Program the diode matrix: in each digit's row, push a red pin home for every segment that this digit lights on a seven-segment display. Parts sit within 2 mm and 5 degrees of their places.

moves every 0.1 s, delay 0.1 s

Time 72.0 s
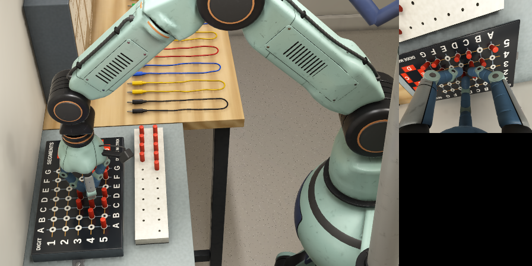C547 R451739442499600500435500424011t500486645i512507645m488507645e519621444

R541504530t500498501m498501501
R541506530
R541507531
R537506528
R528505521
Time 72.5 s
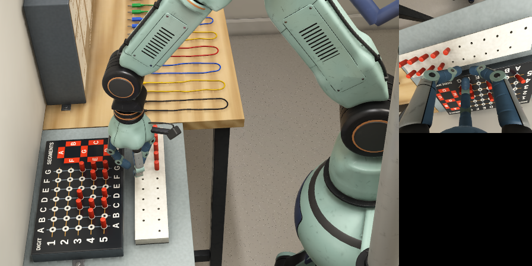C547 R474741459499600500435499424017t500483646i514509647m486508646e530612451

R518504514
R509502506
hold
R500500500
hold
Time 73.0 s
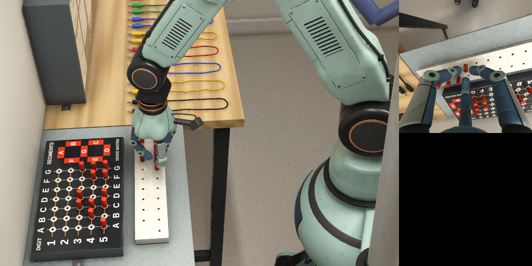C547 R483743465500600500435500424017t500483646i514509647m486508646e533610454

R500502500t500504500i496497500m504498500
R500509500
R500515500t500504500i496497500
R500512500t500504500i496498500m504498500
R500505500t500502499i496498498m503498498
Rt500510495i486492492m513492492
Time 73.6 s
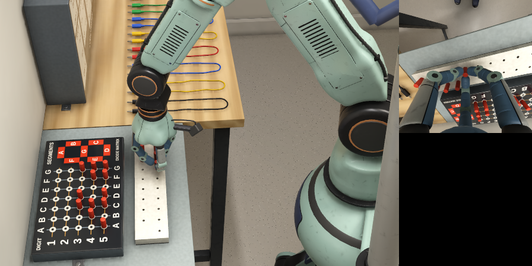C547 R482747465500600500435500424009t500487646i511506647m489507647e530613455

R500499500t500517490i478487483m522487484
R500487500t500517490i477487483m523487484
R499474499i478488484m522488484
R492471492i479488484
R482474484
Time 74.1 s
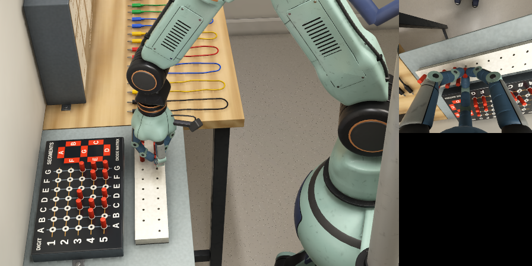C547 R482742465500600500435500424004t500489645i509505645m491505645e534610454

R471480474t500517490i478488484m522487484
R463486467
R461492463
R461496463
R460501464
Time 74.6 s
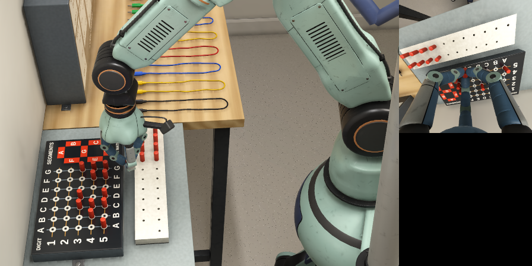C547 R467732450500600500435501424004t500489645i509505645m491505645e531611447

R462506465
R466513468
R472518475
R481519482
R489516489
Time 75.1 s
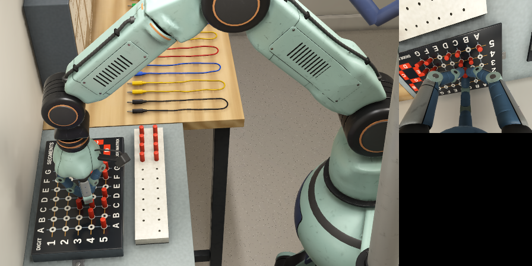C547 R447736433501600500435501424004t500489645i509505645m491505645e517623439

R495509496
hold
hold
hold
R500501499
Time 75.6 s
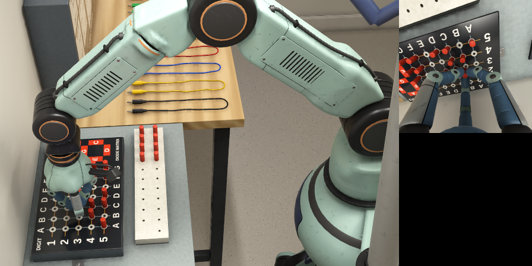C547 R444741430500600500435500424004t500489645i509505645m491505645e514627438

R499503499
R499505499
R499508500
R500511500
R500514500
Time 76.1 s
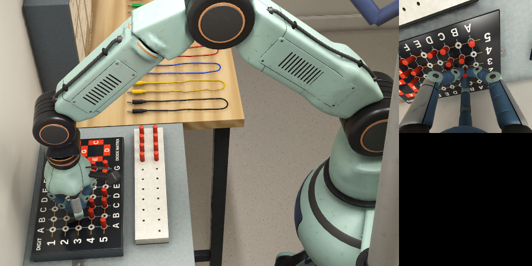C547 R444743429500600500435500424004t500489645i509505645m491505645e513628438

R500514500
R500511500
R500505500t500518489i477487482m523487482
R500499500
R500499500i476486481m524486481
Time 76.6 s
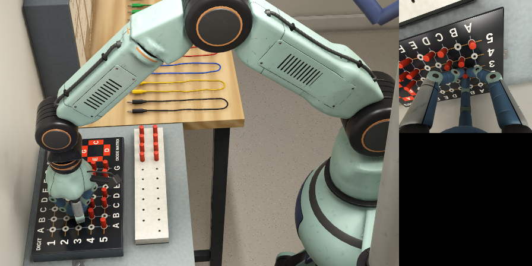C547 R444745429499600500435500424004t500490645i509505645m491505645e512629437

R500499500
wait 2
R500500500t500510495i487493492m513492492
Rt500501500i499500500m501500500
R500498500t500498500i502501500m498501500
R500496500t500497500i503501500m497502500
R500489501i502501499
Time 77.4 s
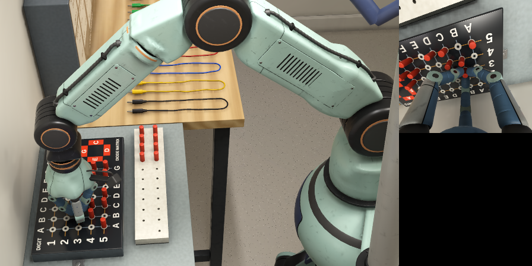C547 R444745429500600500435500424008t500488646i510505646m489506646e512629437

R502483504
R508485511t500499500i502502500m499501500
R514490519t500498501i502502501m498501501
R521495529i503502501
R527498538t500498501m498501501
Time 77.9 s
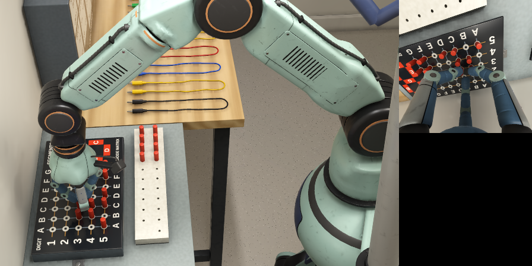C547 R447738434500600500435500424013t500485646i513507646m487508646e517624440

R530502542t500498500
R531504543
R531506543t500499500
R531507543
R526507537
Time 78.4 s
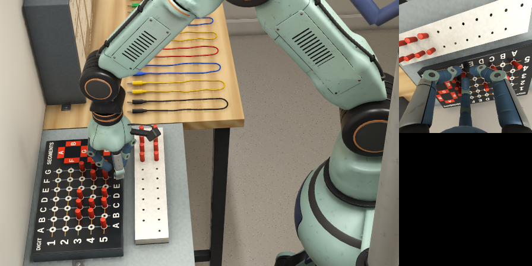C547 R463740457499600500435499424018t500483646i515508646m486509647e525616450

R522506530
R515505520
R509503512
R504501506
hold
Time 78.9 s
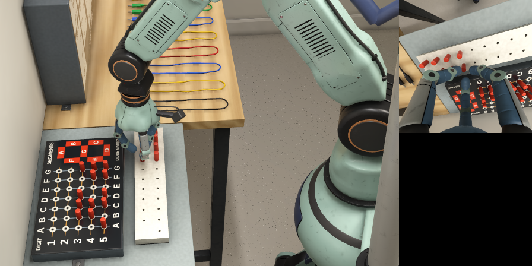C547 R474743471500600500435500424018t500483646i515508646m486509647e529614457

hold
hold
R499509500t500505500i496498500m504497500
R499516500
R499513500m504497500
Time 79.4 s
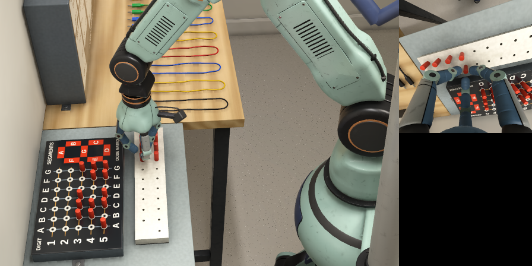C547 R474745472500600500435500424015t500485647i514508646m487508647e528615457

R500506500t500505500i496498500m504498500
Rt500504498i495497497m506497497
R501499500t500512493i485491490m516491489
R500490500t500518488i476486482m524486481
R499480499t500516490i479488485m521488484
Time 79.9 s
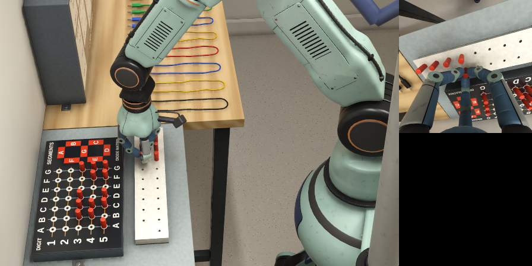C547 R474747472500600500435500424005t500489645i510505645m491505646e526617457

R497475495t500517490i477488484m522488484
R494476489t500518489i476487482m523487482
R487479479m524486482
R482484470i476486482
R477487463
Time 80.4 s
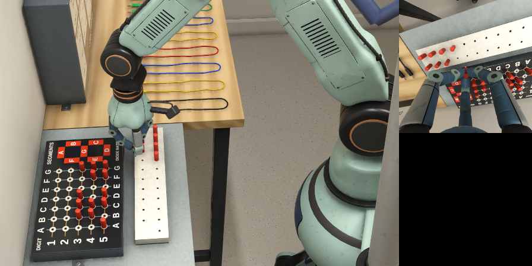C547 R470735465500600500435500424004t500490645i510506645m492505645e531612454

R474491458
R473495455
R473499455
R473504456
R474509457
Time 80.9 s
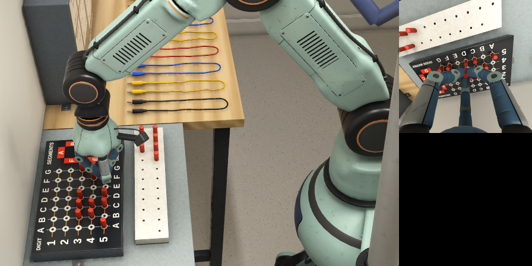C547 R455731441500600501435501424004t500490645i510505645m492505645e525615444

R477514461
R481517468
R487517479
R492514487
R496508495
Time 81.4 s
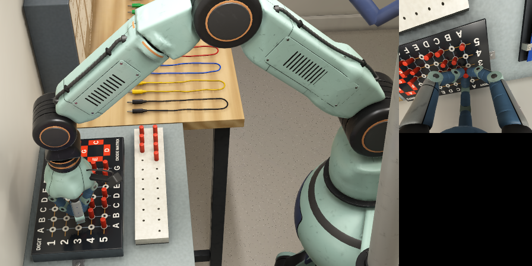C547 R445739424500600500435500424004t500490645i510505645m492505645e515626435

hold
R501500500
hold
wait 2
R499501500
R498503500
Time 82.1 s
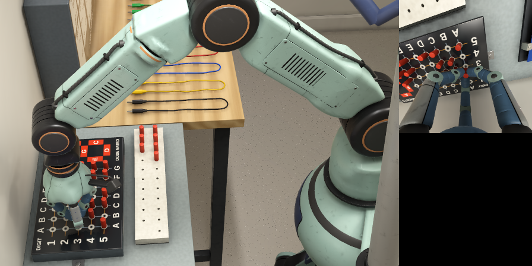C547 R445741423500600500435500424004t500490645i510505645m492505645e514627435

R499506501i475487482m523487483
R500508501
R500512500
R500515500
R500514500
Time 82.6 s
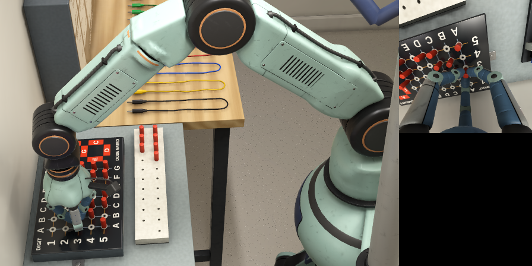C547 R444744423500600500435500424004t500490645i510506645m492505645e512629435

R500512500i475486481m524487482
R500504500t500519488m525486480
R500498500
R500498500
hold
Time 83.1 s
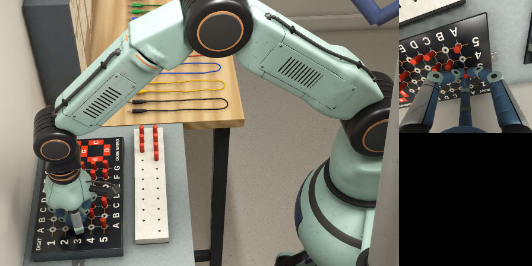C547 R444746423500600500435500424004t500490645i510506645m492505645e512629435

R500498500
hold
Rt500515491i480488486m520489486
R500499500t500505497i493496496m507496496
Rt500499500i501500500m499500500
R500498500t500497500i502502500m497502500
R500495500i502501500
R500487500
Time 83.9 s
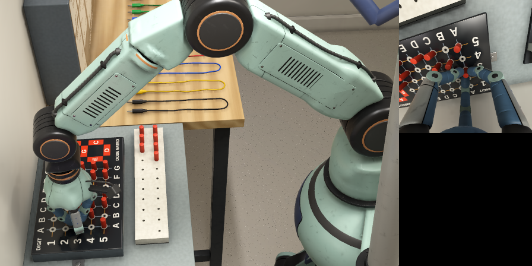C547 R444745423500600500435500424009t500488645i512506646m490506646e512629435

R502482502
R507484509t500498500i501501500m498501500
R514488518t500497501i502501501m497502501
R522493529
R529497538t500498501i502501501
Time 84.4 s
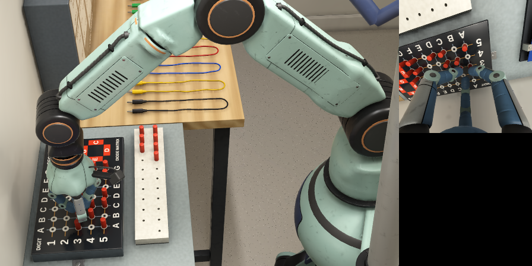C547 R447738427500600500435500424013t500485645i513507646m487507645e517624437

R532501541t500498501
R532503542
R531505541m499501500
R532507541
R532508541
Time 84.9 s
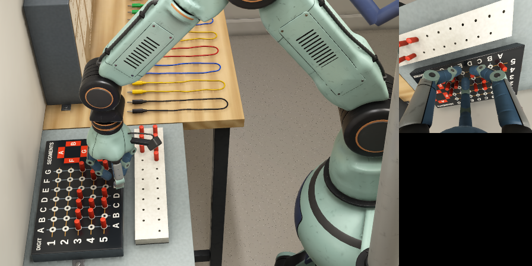C547 R464738449499600500435499424017t500483646i515508647m486508646e526615447

R530507539
R526506535
R522506529
R516504520
R509502511
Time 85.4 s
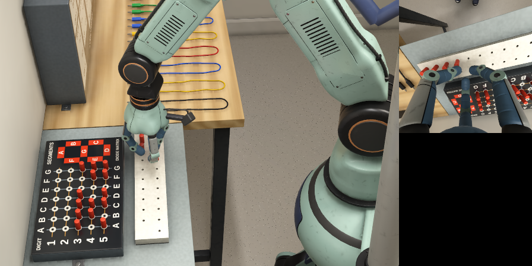C547 R480742469500600500435499424018t500483646i515508647m485509646e532612456

R504501505
hold
hold
hold
R500509500t500505500i496498500m503498500
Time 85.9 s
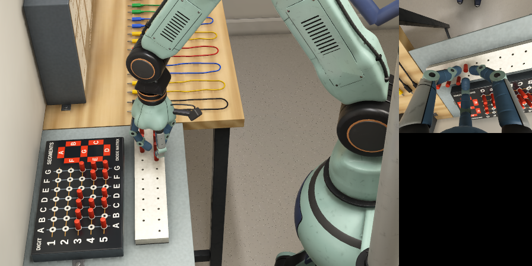C547 R482743472500600500435500424018t500483646i515508647m485509646e533611457

R500516500
R499512500t500505500i495498500m503498500
R500505500t500504500i496498500m504498500
R500502500t500503500i497498500m504498500
R500499500i499499500m501499500
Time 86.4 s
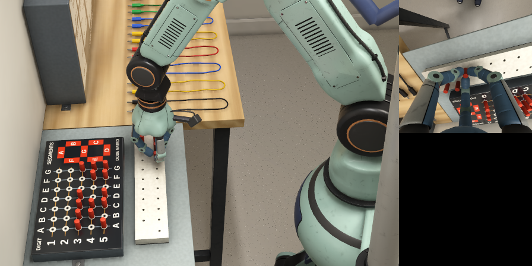C547 R482747472500600500435500424009t500488647i510506647m488507647e530614458

R500487500t500507496i490494494m509495495
R498475500t500514492i481489487m517490488
R490471497t500514492i481489487m518489488
R478474495t500510494i486492491m513492491
R464479492t500507496i489494494m510494494
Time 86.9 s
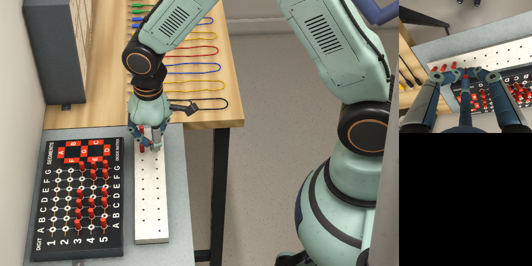C547 R479737471500600500435500424005t500490646i509505646m490506646e534610456

R454486489
R450491489t500508496i488494493m512494494
R450495489t500511494i486492490m514492491
R450500488t500510495i486493492m513493492
R451505488t500512494i485492490m515491490
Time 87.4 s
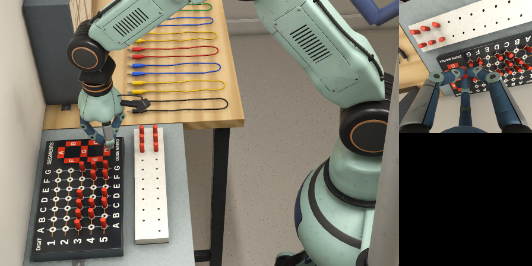C547 R454731466501600500435501424005t500490646i509505646m489506646e525617454

R456512490t500513493i483491489m518490489
R465517492t500514492i482490488m519490488
R478519495
R491517498m518490488
R498510500t500511494i485492490m515491490
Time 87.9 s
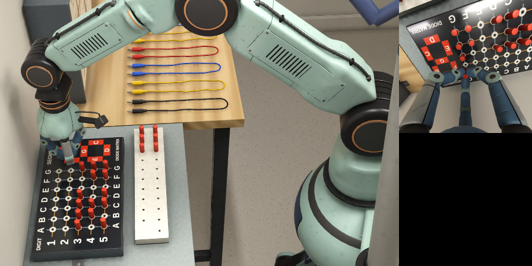C547 R435739461501600500435501424005t500490646i508505646m490506646e510633452

Rt500509495i487493492m513493492
hold
hold
R501502500
R502505500
R501507500
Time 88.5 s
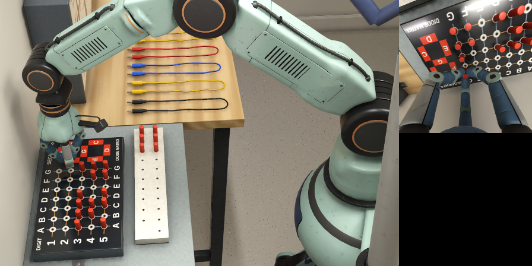C547 R435741461500600500435500424005t500490646i509505646m489506646e509634452

R500508501
R500511501
R500514500t500510494i486493491m514492491
R500513500t500512494i484491490m516491490
R500511500t500514492i481490487m519490487
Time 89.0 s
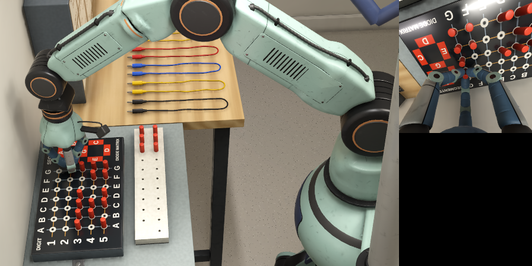C547 R435745462500600500435500424005t500490645i508505646m489506645e508636453

R500505500t500517490i478488484m522488485
R500499500t500518490i477487483m523487484
R500498500t500519489i476486482m524486483
hold
Rt500513493i482490488m518490489
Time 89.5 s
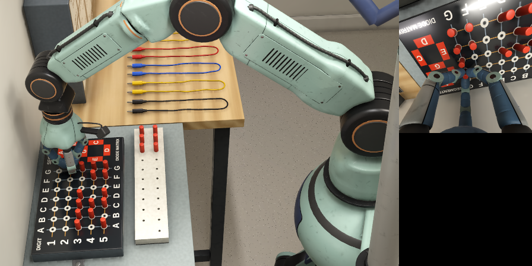C547 R435745462500600500435500424004t500491645i508505645m490506645e508636452

Rt500512493i484490489m516491490
Rt500509496i488493493m513493493
Rt500503499i495497498m505497498
Rt500499500i501500500m499500500
R500499500t500497499i502501499m498501499
R500496501t500497499i503502499m497502499
R501490501
R504485502m499501500
R512485505t500498501i502501501m500500501
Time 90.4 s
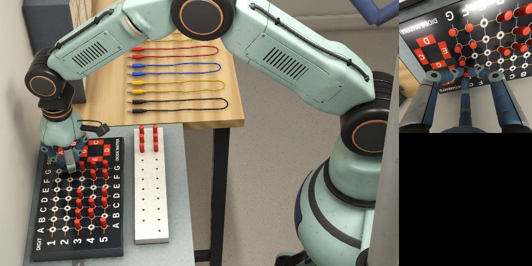C547 R435743462500600500435500424012t500487645i512507645m486508645e509635452

R520490509t500497501i502501501m500500501
R531495514t500497501i502501501m499500501
R539500517
R543504519i502501500
R545506520t500499500
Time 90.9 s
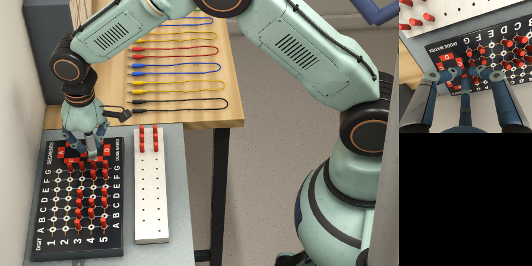C547 R449739468499600500435500424016t500484646i514508646m486508646e517624455

R545507520
R542507518
R531505514
R519503509
R509502504
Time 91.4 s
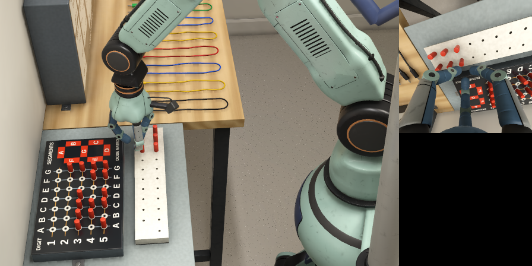C547 R471742478499600500435500424018t500483646i515509646m485508646e527616459

hold
R500500500
hold
R500501500t500504500i497498500m504498500
R500509500
R500515500t500504500i497498500
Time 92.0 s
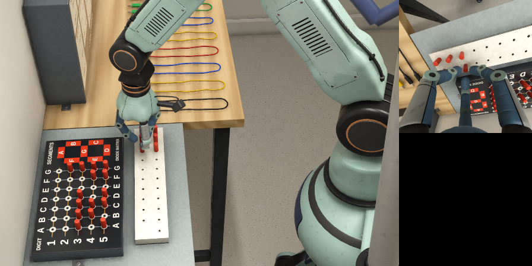C547 R473743479500600500435500424015t500484646i514508646m486507646e528615460

R500512500t500504500i496498500m504498500
R500505500t500504500i496498500
R500502500
R500500500t500504498i494497497m506497497
R500490500t500512493i484491489m517491489
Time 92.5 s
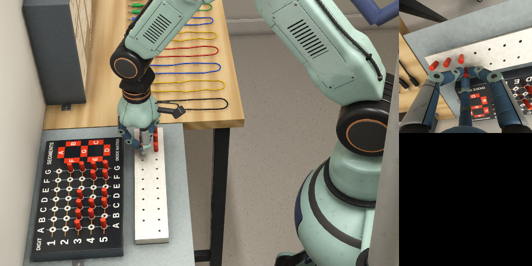C547 R473747479500600500435500424008t500489647i511507647m490506647e526618461

R500480499t500517489i478487483m523487483
R496476496t500515491i481489486m520489486
R490477492t500513492i482489488m518490487
R480482484t500514492i482489487m519489486
R470486476i481489487m520489486
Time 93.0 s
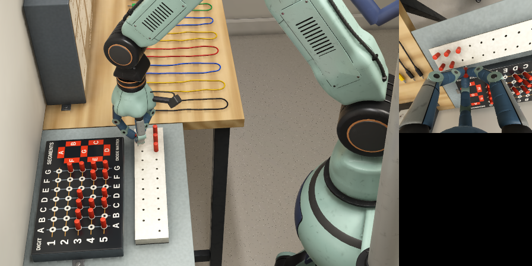C547 R470737476500600500435500424005t500490645i510506646m491505646e530614458

R463491471
R458495467t500515491i480488486m520489486
R457502466
R458507466
R463512470
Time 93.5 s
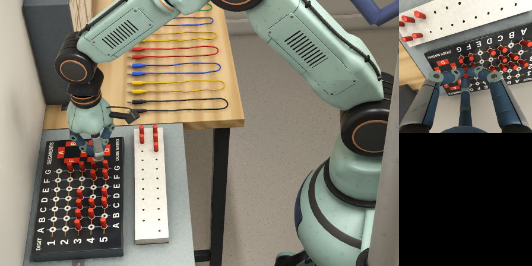C547 R449734459501600501435501424004t500490645i510506645m491505645e521620451

R469515475
R478514483
R487510490
R495505496
R499502499
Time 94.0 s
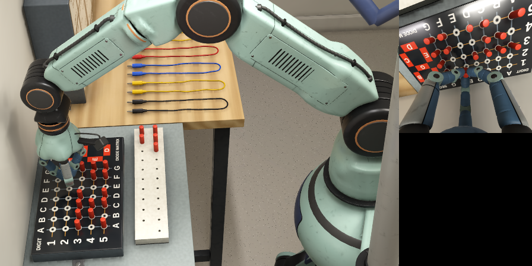C547 R436741449500600500435500424004t500490645i510506645m491505645e510632446

hold
hold
R499501500
R499503500
R499506500
R499508501
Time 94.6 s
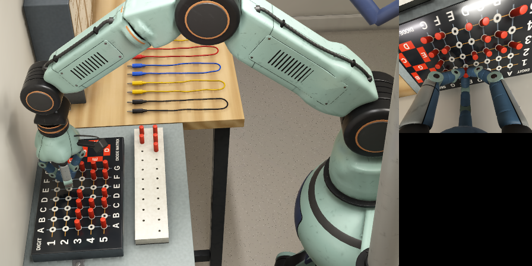C547 R436742449500600500435500424004t500490645i510506645m491505645e509633446

R500511501
R500515500
R500514500
R500511500i479488485m521489485
R500505500t500517490i478487484m522488484
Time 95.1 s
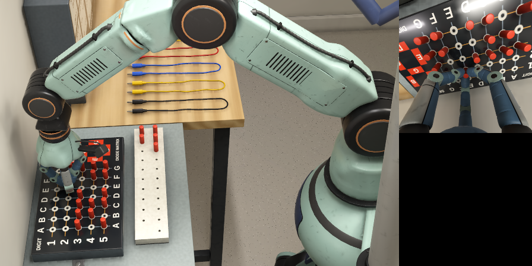C547 R436746449499600500435500424004t500490645i510505645m492504645e508635446

R500499500t500518489i477487483m523487483
R500499500i476486482m524487482
R500499500
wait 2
Rt500510495i487493492m513493492
R500500500t500501500i499500500m501500500
R500498500t500498500i502501500m498501500
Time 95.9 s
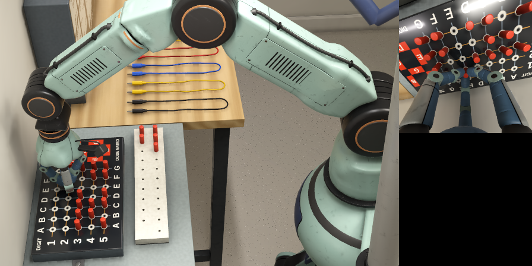C547 R436745449500600500435500424005t500490645i510506645m491505645e508634446

R500496500t500496500i503502500m497502500
R500489500i502501499
R501482501
R509484506t500499500i501500500m498501500
R519489513t500498501i501501501m497502501
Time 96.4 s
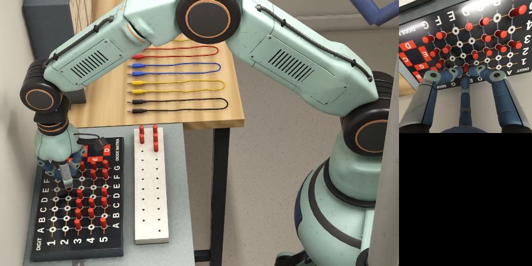C547 R436740449500600500435500424012t500486646i513507645m488507646e510632446

R531495521i501501501
R540499526t500498501i501501501
R544502528
R543504529t500499500
R543507529t500499500i501500500
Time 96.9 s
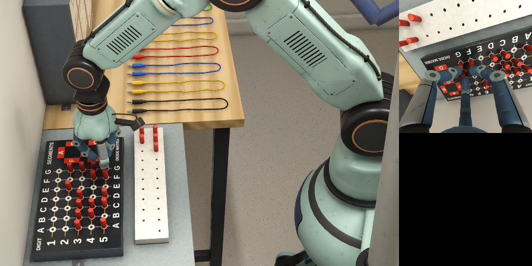C547 R456738462499600500435499424017t500484647i514508646m486508646e520621452

R543508529
R542507529
R539506526
R530505519
R519503512
